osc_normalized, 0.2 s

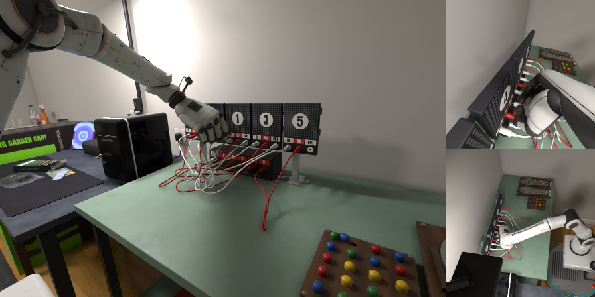R 737 93 900, 45 1 -90, -3 -100 -3, 0, tips 24 53 155, 26 79 157, 9 64 89, -15 61 80, -31 60 73. Base. Camera 131 -386 1097, 77 58 -28, 59 -81 -6

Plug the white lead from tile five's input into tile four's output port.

[0.000, 0.000, 0.000, 0.000, 0.000, 0.000, 1.00, 0.003, 0.022, -0.013, 0.003, -0.019, -0.012, 0.000, 0.000, 0.000, 0.000, 0.000, 0.000, 0.003, -0.006, 0.001, 0.000, -0.001, -0.001]
